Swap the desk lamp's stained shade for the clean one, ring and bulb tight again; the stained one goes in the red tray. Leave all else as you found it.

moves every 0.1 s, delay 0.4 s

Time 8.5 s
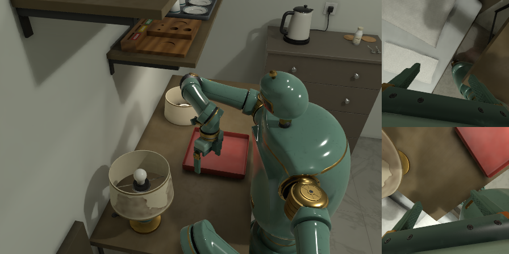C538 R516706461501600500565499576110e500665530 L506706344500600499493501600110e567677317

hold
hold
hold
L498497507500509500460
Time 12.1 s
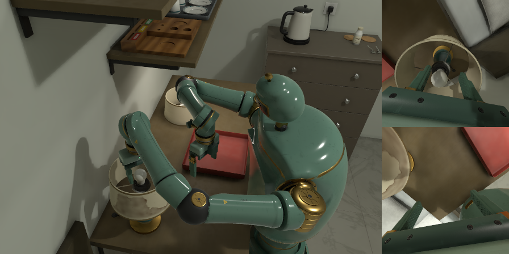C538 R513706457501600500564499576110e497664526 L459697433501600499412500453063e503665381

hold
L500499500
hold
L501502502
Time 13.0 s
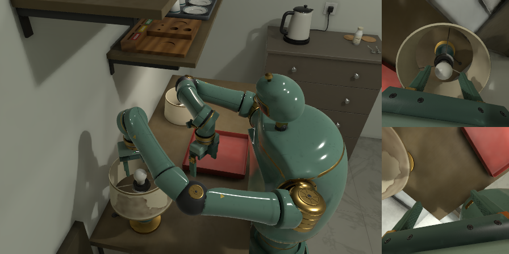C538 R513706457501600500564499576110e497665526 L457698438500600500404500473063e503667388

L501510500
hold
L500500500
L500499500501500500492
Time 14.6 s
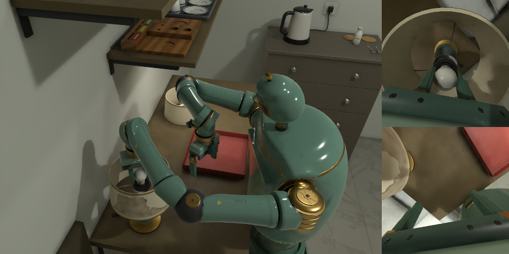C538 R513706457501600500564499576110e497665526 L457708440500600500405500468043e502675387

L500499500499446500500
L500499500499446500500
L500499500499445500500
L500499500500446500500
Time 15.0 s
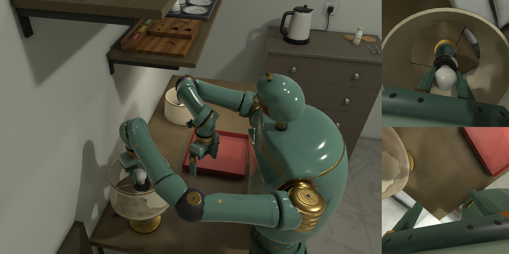C538 R513706457501600500564499576110e497665526 L457708440500600500422500437043e502672386

L500499500500446499500
L500499500499445499500
L500499500499446500500
L500499500499447500500e505481505
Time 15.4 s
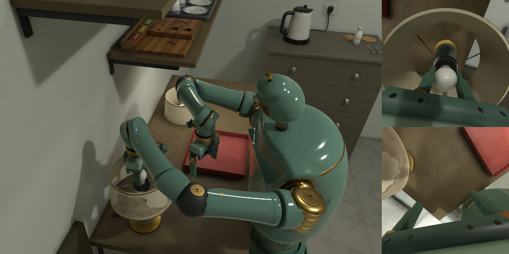C538 R513706457501600500564499576110e497665526 L457708440500600500495500400043e503665385

L500499500500446499500
L500499500500446499500
L500499499499446499500
L500499499499445499500e503494503
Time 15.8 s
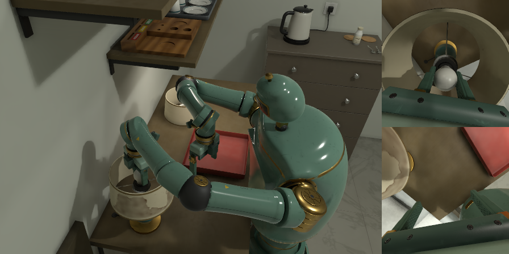C538 R513706457501600500564499576110e497665526 L457708440500600500570501429043e505658385

L501499499500446499500e499502499
L501499500500446499500e499503500
L501499500500446499500e500501501
L501499500501445499500e500500500
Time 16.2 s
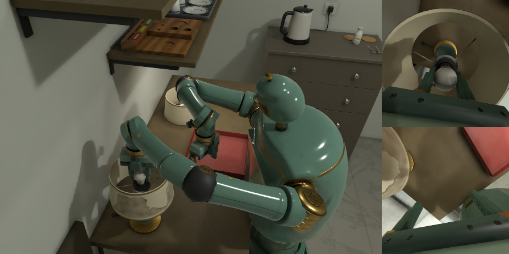C538 R513706457501600500564499576110e497665526 L457708440499600500600501504043e507651387

L501499500501445499500e499502499
L501499500501446499500e499502499
L501499500501446500500e501498499
L501499500501447500500e500499499
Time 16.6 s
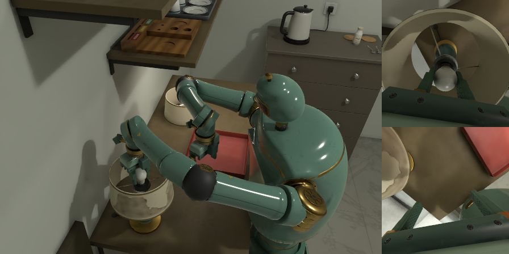C538 R513706457501600500564499576110e497665526 L457708440499600499564501576043e507651388

L501499500501458500500
L501499500501470500500e500500498
L500499500500484500500
hold
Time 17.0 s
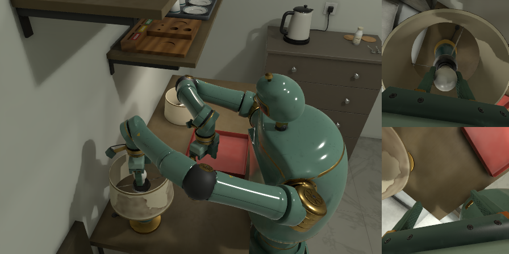C538 R513706457501600500564499576110e497665526 L457708440500600499486501599043e507651388

L500500500500499501500
hold
hold
L501500500501501500513
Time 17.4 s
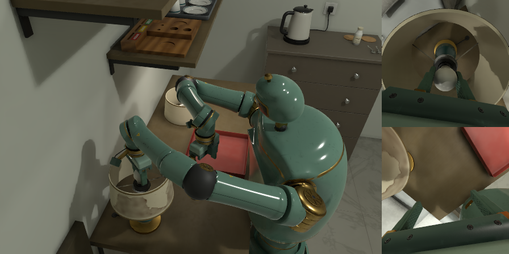C538 R513706457501600500564499576110e496665526 L457708440501600500442501582043e507651388

L501500500501504500500
L500499500500513501500
L500499500500524501500
L501500500500538500500
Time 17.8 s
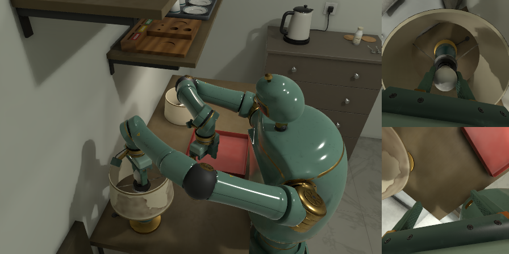C538 R513706457501600500564499576110e497665526 L457708440500600500441501581043e507651388

L501500500500548500500
L500499500500553500500
L501499500500554500500
L501500500500554500500
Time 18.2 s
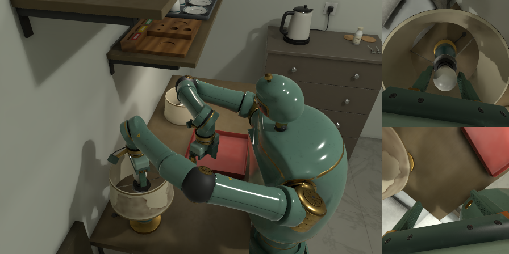C538 R513706457501600500564499576110e496665526 L457708440500600500466500594056e507653387

L501500500500554501500
L500500500500553501500
L501500500500553500500
L501500501500554500500
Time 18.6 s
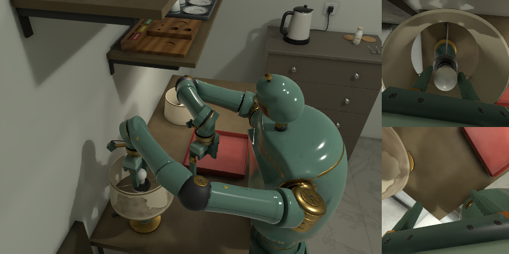C538 R513706457501600500564499576110e496665526 L457708440500600500544500590056e504659386

L501499501500553500500
L500499500500553501500
L500500499500553501500
L501500500500553500500
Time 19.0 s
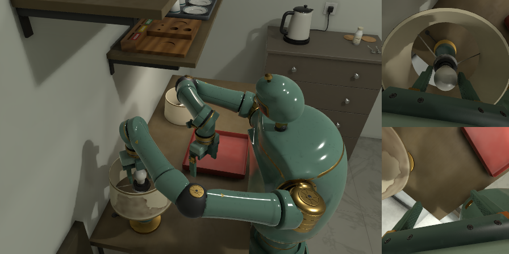C538 R513706457501600500564499576110e496665526 L457708440500600500596500528056e503667385

L501500500500553501500
L501500501500554501500e500506502
L501500500500554501500e500498500
L501499500500553500500e501500500
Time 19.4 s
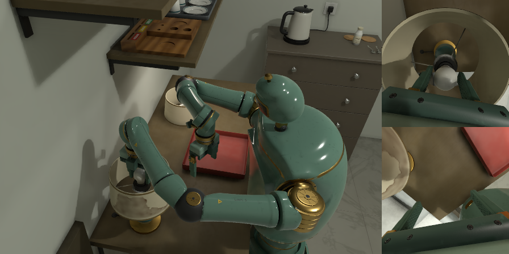C538 R513706457501600500564499576110e497665526 L457708439500600500586500449056e502673387

L500499500500551500500e500501501
L500500500500542500500e500500500
L500499500500530501492
L501499500500517501500e500499499
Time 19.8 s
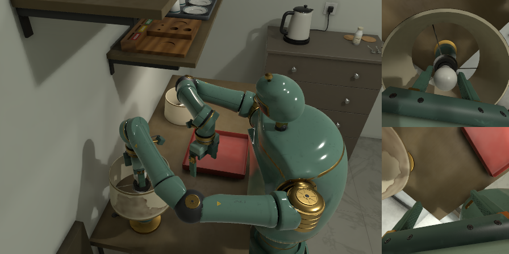C538 R513706457501600500564499576110e497664526 L457708440500600500521500402056e502676388

L501499500500505500492
L500499500500490500492
L501499500500476500492
L501499500500462500500
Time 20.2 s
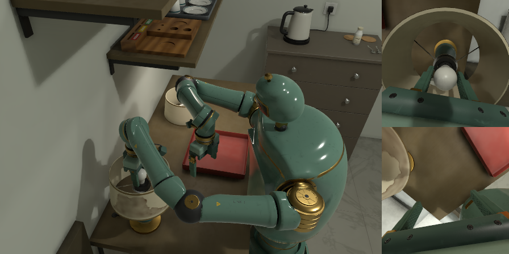C538 R513706457501600500564499576110e497665526 L457708440500600500465500406048e502677388

L501499500500451500492
L501499500500446500500
L501499500500446499500
L501499500500446499500
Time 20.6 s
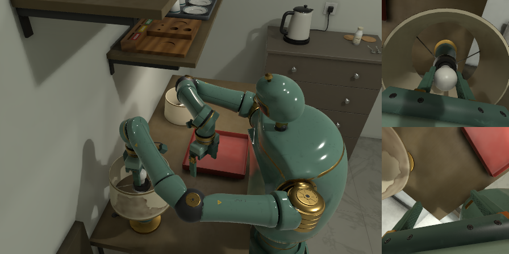C538 R513706457501600500564499576110e497665526 L457708440500600500487500401043e502674387

L501499500500446499500
L501499500500446500500
L501499500499446500500
L500499500499446499500
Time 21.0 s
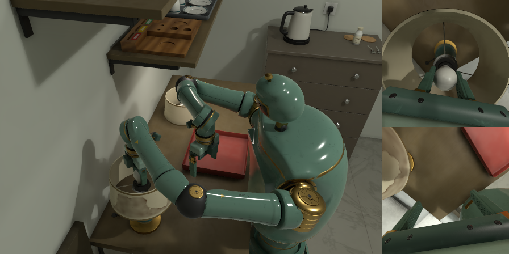C538 R513706457501600500564499576110e497665526 L457708440500600500563500423043e503667386

L501499500500446499500
L501499500500447499500
L501499500500446499500
L501499500500446499500
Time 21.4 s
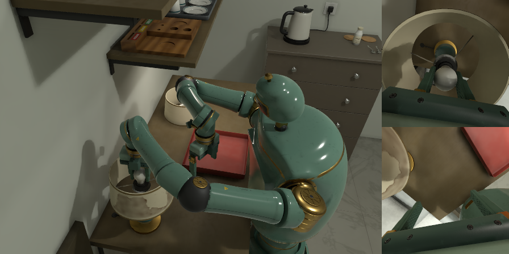C538 R513706457501600500564499576110e497665526 L457707440500600500600500495043e504660385

L500499500500446499500e503492504
L500499500500446499500e501499501
L500499500501446500500e500500499
L500499500501447500500e499499501
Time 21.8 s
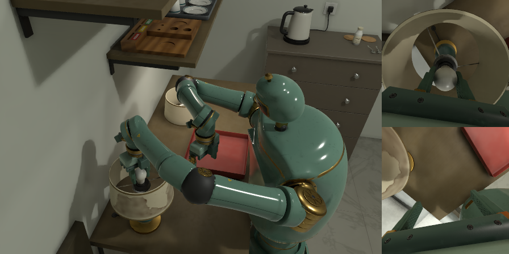C538 R513706457501600500564499576110e497665526 L457707440499600500571501570043e506654386

L500499500500448500500e500500500
L500499500501457500500e499502498
L500499500501470500500
L500500500500484500500
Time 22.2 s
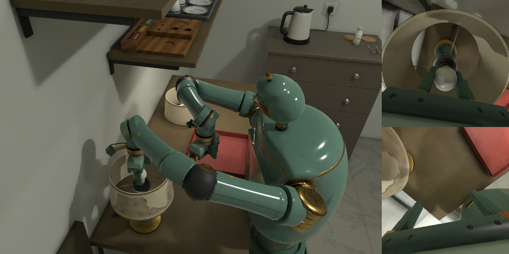C538 R513707457501600500564499576110e497665526 L457707440500600499496501600043e507651388

hold
hold
L500500500500501500513
L500500500500504500500
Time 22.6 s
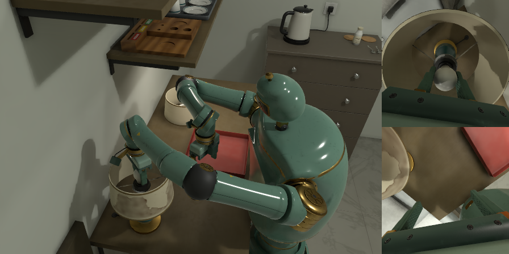C538 R513706457501600500564499576110e497664526 L457707440500600500443500582043e507651388

L500500500500514500500
L501499500501525500500
L501499500501537500500
L501499500500548501500
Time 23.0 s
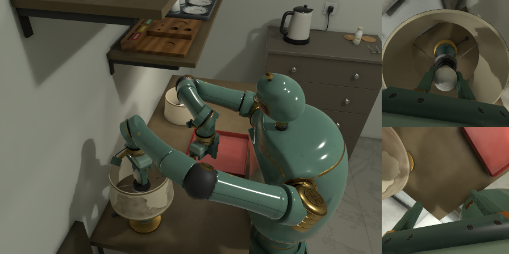C538 R513706457501600500564499576110e497664526 L457707440500600500442500582056e507651388

L501500500500552501500
L501500500500553500500
L500500500500554500500
L500500500500553500500
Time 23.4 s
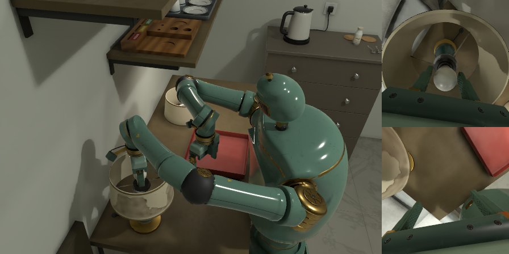C538 R513706457501600500564499576110e497664526 L457707440500600500485500599056e506654387

L501499500500553501500
L501499501500553501500
L501500500500553501500
L501500500500554500500
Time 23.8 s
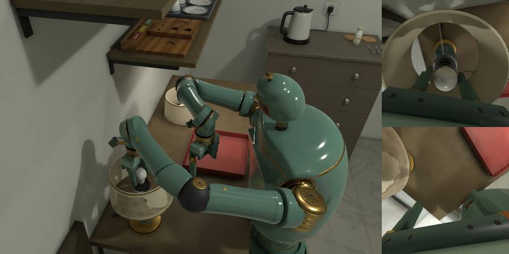C538 R513706457501600500564499576110e497664526 L457707440500600500562500579056e504661385

L500500500500554500500
L500500500500553501500
L501500500500553501500
L501499500500553501500
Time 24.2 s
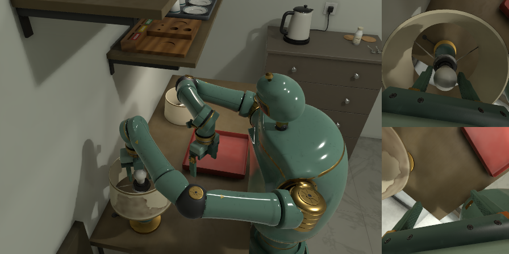C538 R513706457501600500564499576110e497664526 L457707440500600500600500508056e503668386

L501499500500553501500e499505502
L501500500500554501500e499501500
L500499500500553501500e500498499
L500499500500551500500e500497500
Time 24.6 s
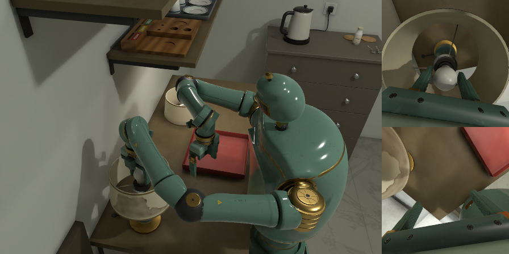C538 R513706457501600500564499576110e497664526 L457707440500600500574500433056e502674387

L501499500500542500500
L501500500500531500492e500498500
L501500500500517501500
L501499500500505501492
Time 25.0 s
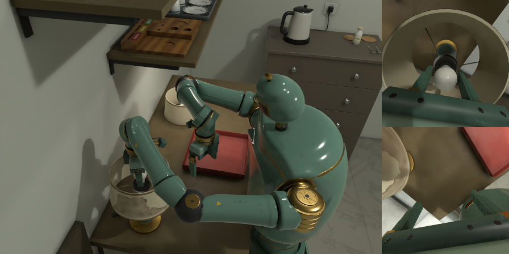C538 R513706457501600500564499576110e497665526 L457707440500600500502500400056e502676388

L500499500500490500500
L500499500500476500492
L500499500500461500500
L500499500500451499500
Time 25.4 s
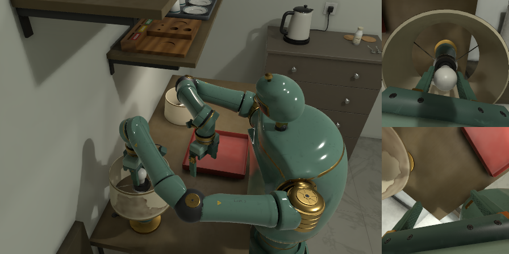C538 R513706457501600500564499576110e497664526 L457707440500600500463500407044e502675388

L500499500500447499500
L500499500500446500500
L500499500499446500500
L500499500499446499500
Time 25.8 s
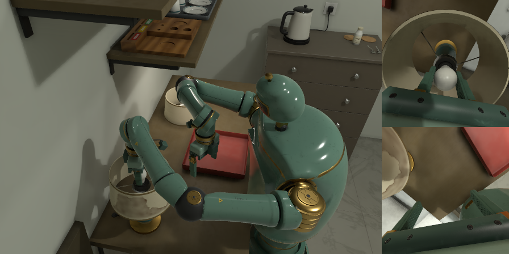C538 R513706457501600500564499576110e497665526 L457707440500600500506500400043e502672387

L500499500500446499500
L500499499500446499500
L500499499499446499500
L501499499499446499500
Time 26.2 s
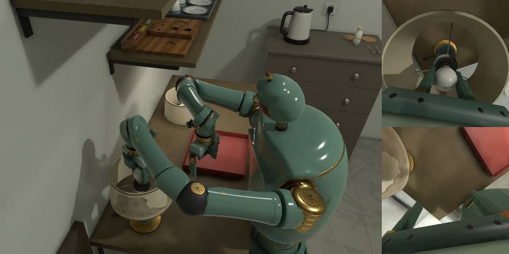C538 R513706457501600500564499576110e497665526 L457707440500600500578500437043e503665386

L501500500499446499500
L501500500500446499500
L501500500500446499500
L501500500500446499500e502494503
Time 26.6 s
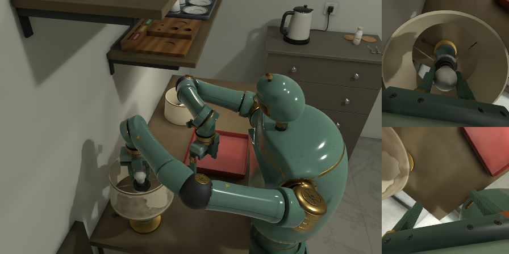C538 R513706457501600500565499576110e497665526 L457707440499600500599501515043e505658386

L501500500500446499500e500501500
L501500500501446500500e500500498
L501499500501446500500e500499499
L501499500501448500500e500499499
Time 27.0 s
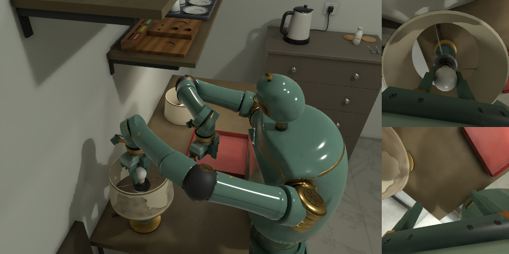C538 R513706457501600500564499576110e497665526 L457707440500600499555501583043e507651388

L500499500500458500500e499501501
L501499500500470500500
L501498500500484500500
L500496500500495500500
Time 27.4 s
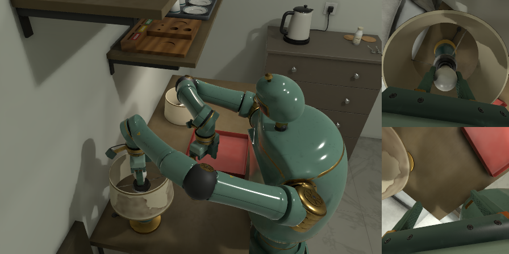C538 R513706457501600500564499576110e497665526 L457706440500600500476500597043e507651388

Le498504500
hold
hold
hold
